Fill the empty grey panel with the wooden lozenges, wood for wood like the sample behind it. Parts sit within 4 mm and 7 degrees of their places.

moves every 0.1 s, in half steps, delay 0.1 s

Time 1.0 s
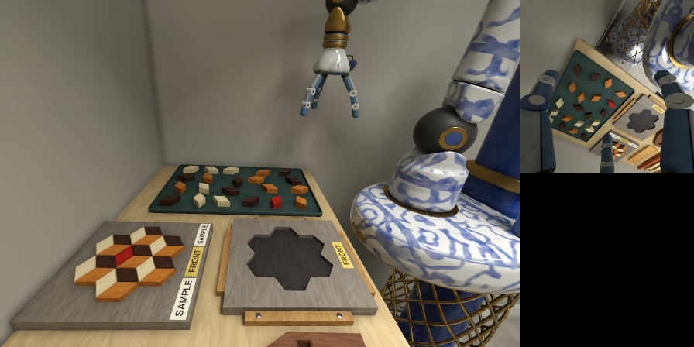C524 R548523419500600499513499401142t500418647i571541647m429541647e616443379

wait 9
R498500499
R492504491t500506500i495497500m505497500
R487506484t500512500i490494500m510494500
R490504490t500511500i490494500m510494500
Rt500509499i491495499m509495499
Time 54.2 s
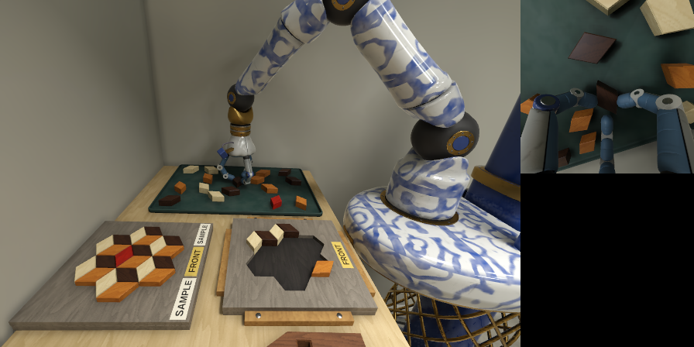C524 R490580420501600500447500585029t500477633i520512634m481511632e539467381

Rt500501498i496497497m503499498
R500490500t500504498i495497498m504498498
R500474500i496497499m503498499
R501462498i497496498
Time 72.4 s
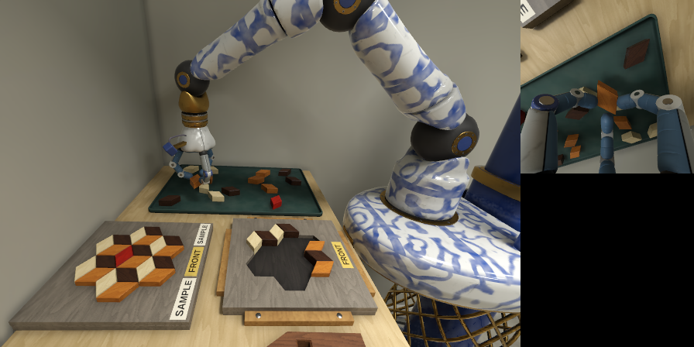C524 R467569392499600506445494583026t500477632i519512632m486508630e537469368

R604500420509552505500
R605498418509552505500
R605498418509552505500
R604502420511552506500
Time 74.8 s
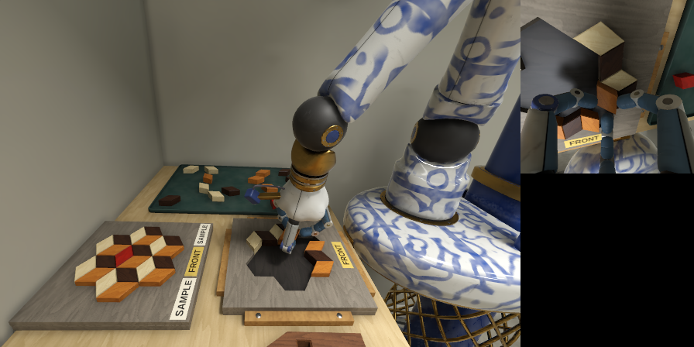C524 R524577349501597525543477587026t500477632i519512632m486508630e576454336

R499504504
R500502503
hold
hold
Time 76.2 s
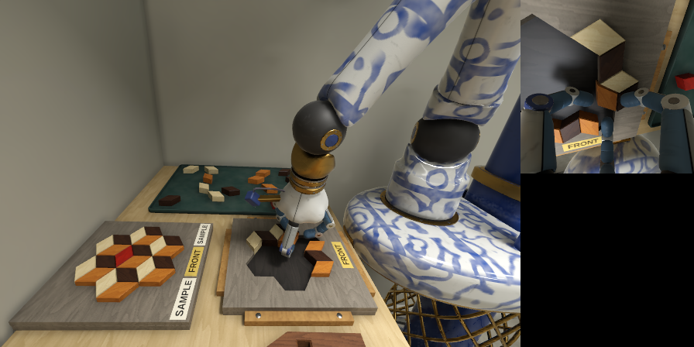C524 R524578350501597525543477587040t500471632i525515633m477513631e575454336

hold
R499500504
R497500510
R497500513
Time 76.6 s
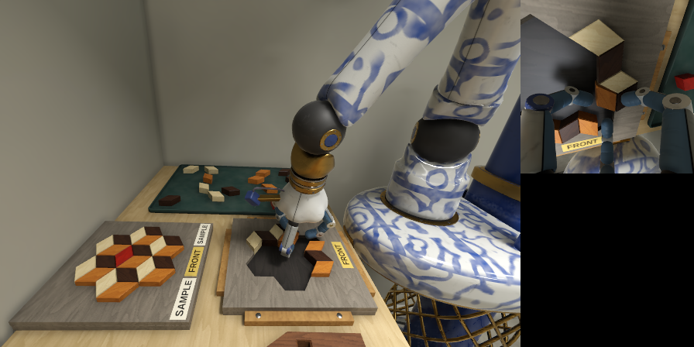C524 R524578351501597525543477587043t500470632i526515633m475514633e575454336

R497498510
hold
hold
R501494498
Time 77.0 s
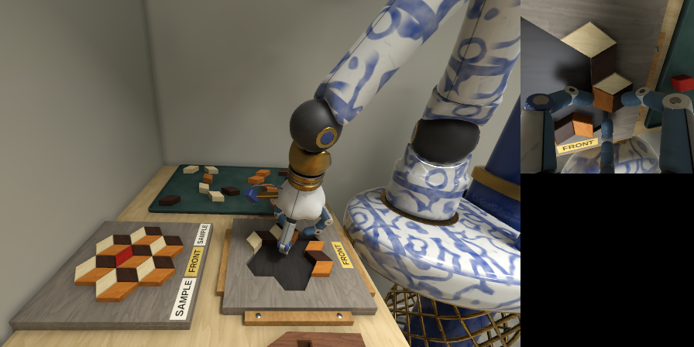C524 R524578352501597525543477587043t500470633i526515633m475514633e574454337

R503486497
R501482496
R500478497
R501474506500494497500
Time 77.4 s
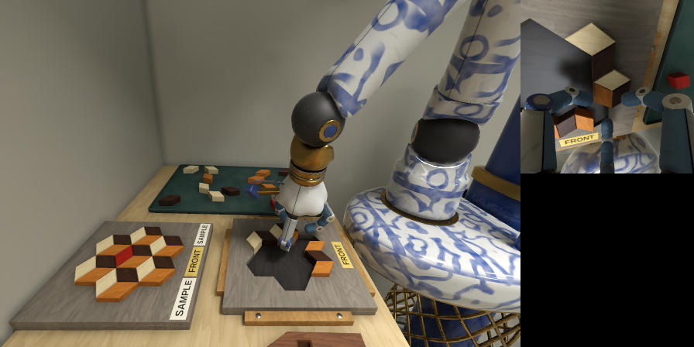C524 R524575352501597525543477587043t500470633i526515633m475514633e576453338

R502474520500486497500
R504480537499472494500
R507488555498458490500
R507494570495448488500
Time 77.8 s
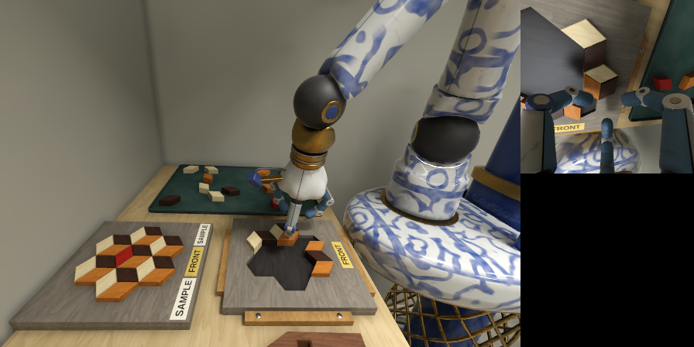C524 R525570357501597524528477593043t500470633i526515633m475514633e579450345

R508498582495440488500
R509498584496438489500
R508498582496438489500
R508500582499436489500
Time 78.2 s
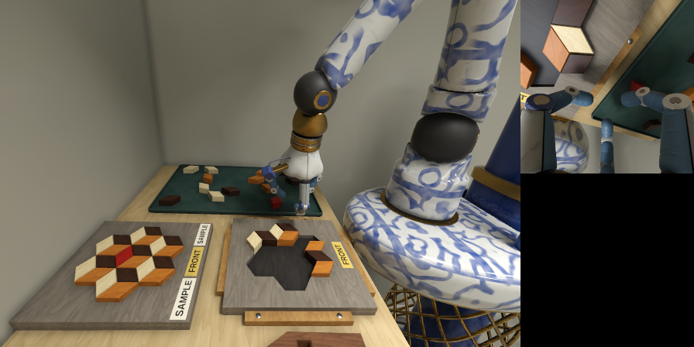C524 R526570375499598519482481597043t500470633i526515633m475514633e579446358

R509500584499434489500
R509500584498434490500
R510500586498436490500
R510500586498436490500
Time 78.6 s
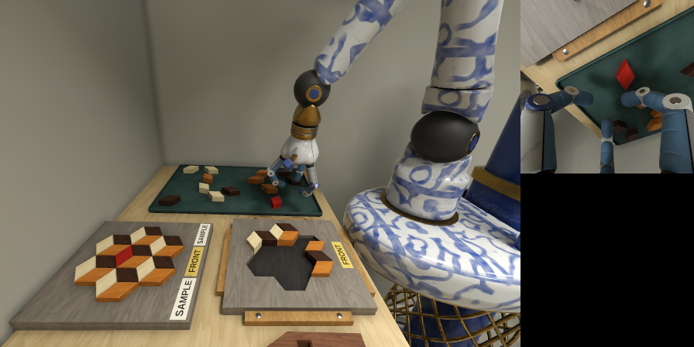C524 R528570393498599516437487577043t500470633i526515633m475514633e579445367

R507500583498434493500
R509502584498434493500
R511506584499434492500
R509514580499438494500
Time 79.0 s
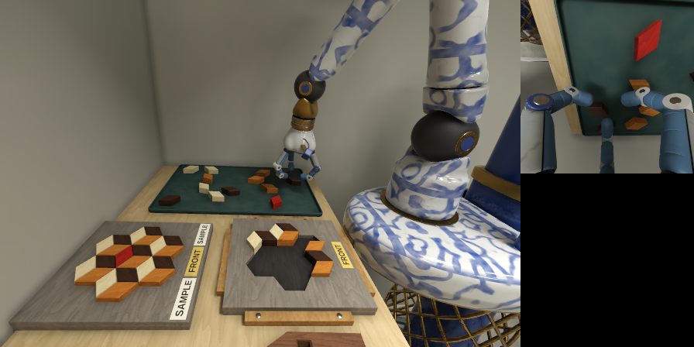C524 R530570414496599511406493532043t500470633i526515633m475514633e574446376

R507518570500446497500
R507518555500458497500
R505516535500470497500
R502510520501484498500
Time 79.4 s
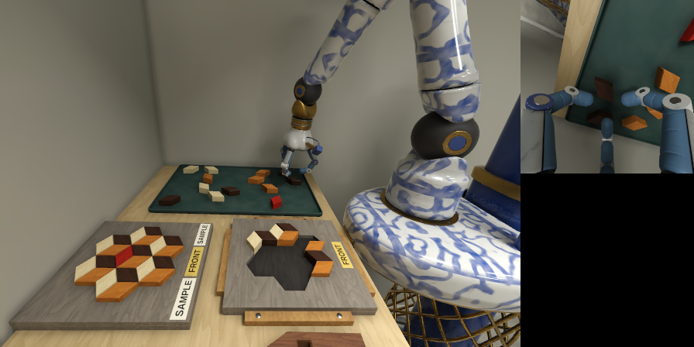C524 R532574425495600508400495502043t500470633i526515633m475514633e570448382

hold
hold
R501500498500500500500
hold
R500500500
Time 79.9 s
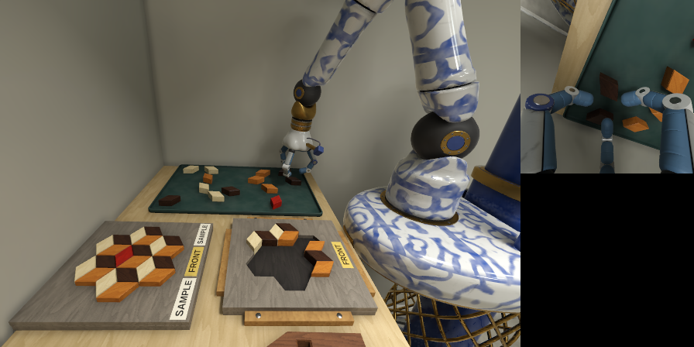C524 R532575427495600509400495497043t500470633i526515633m475514633e569449384

R498506499
R495518496500498500500
R495526496
R498524499
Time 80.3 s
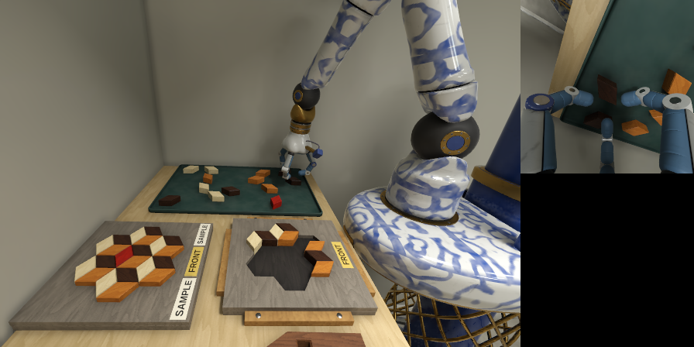C524 R531577426495600509400496497043t500470633i526515633m475514633e567449385

R500516500
hold
hold
R500500500
hold
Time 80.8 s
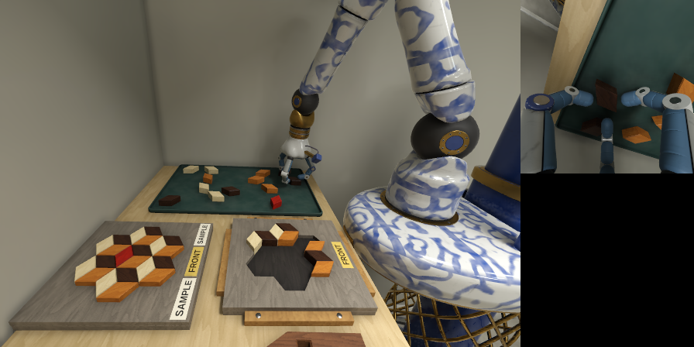C524 R531580426495600509400495497043t500470633i526515633m475514633e564451386

Rt500506500i496497500m504498500
hold
Rt500505500i496497500m504498500
Rt500503500i496498500m504497500
Rt500503500i496498500m504498500
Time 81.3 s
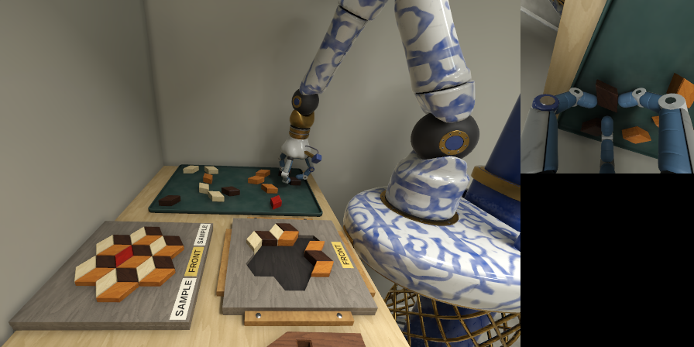C524 R531580426495600509400495497033t500476633i522512633m479512633e564451386

Rt500498500i499500500m501500500
Rt500500499i497498498m502499498
Rt500501498i496497497m503498497
R500490500
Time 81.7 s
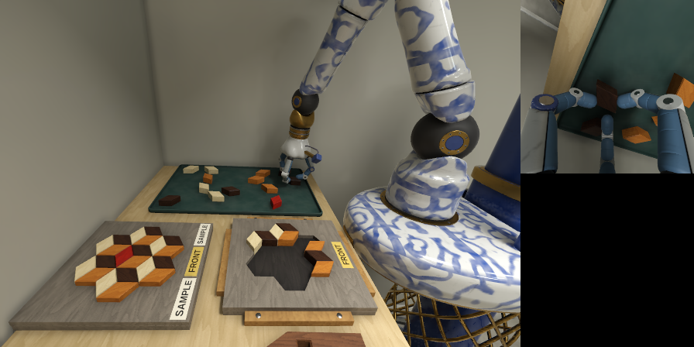C524 R531580426495600509400495497029t500476632i519512632m482510631e564451386

R500474500t500504499i497497499m503498499
R501462498t500504499i497496499
R499456494m502499500
R498460483500498500500i496495497
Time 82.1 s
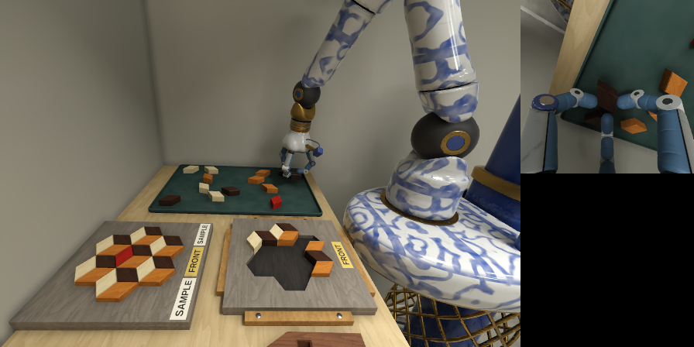C524 R531574426495599509400495497026t500477632i519512633m485509630e568449384

R496472461
R493486435500498500500
R491494410500498500500
R492498393500496500500
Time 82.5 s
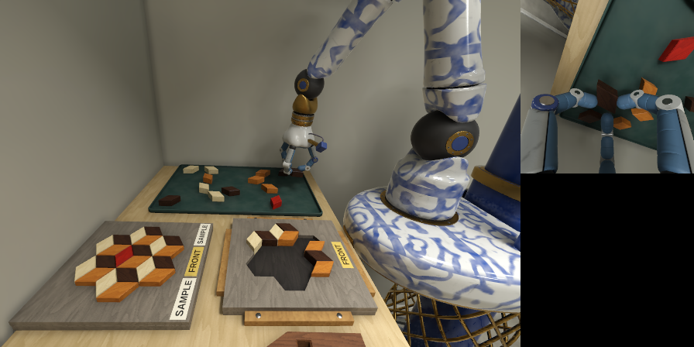C524 R530569415495599509400495495025t500476633i519512633m486508630e576446379

R495500383i497494498
R498500379497496500500
R499500378497496500500
R502502375497496500500
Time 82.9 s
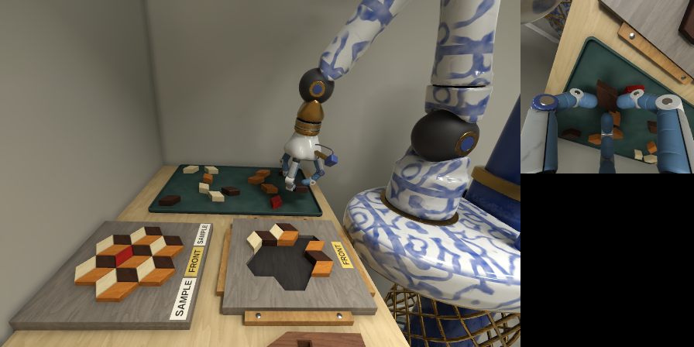C524 R529569389494599509400495492026t500476633i519512633m486508630e582444373

R506506373
R507508384498496499500
R509510397
R508512421497498500500
